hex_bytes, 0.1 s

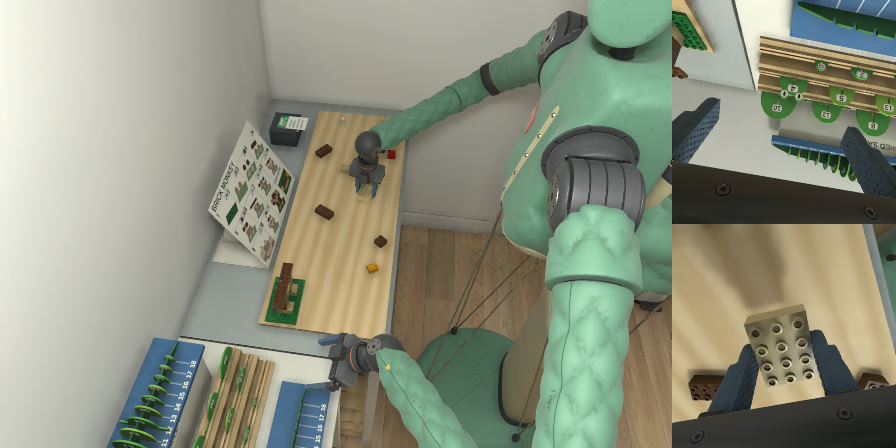R 94 1252 1199, 0 100 0, 92 0 -38, 47. L -55 1162 526, -74 64 18, -24 0 -97, 110. Base. Camera 2112, -1 77 64, 100 1 0

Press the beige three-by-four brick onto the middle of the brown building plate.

6DB7C27D87FD8037E3AA8801804801800800800000800800800
